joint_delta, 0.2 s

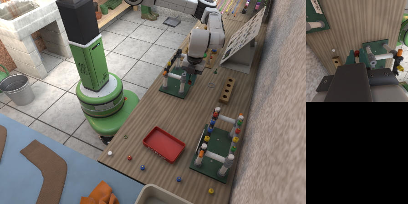R joints -23 79 87 98 -79 -94 16, 743 -220 181, 0 -1 -100, -100 0 0, 17. Torso joints 504. Base. Camera 895 -963 837, -29 61 -74, 90 43 1

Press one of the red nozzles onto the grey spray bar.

R424510490569479478508483 B500500500
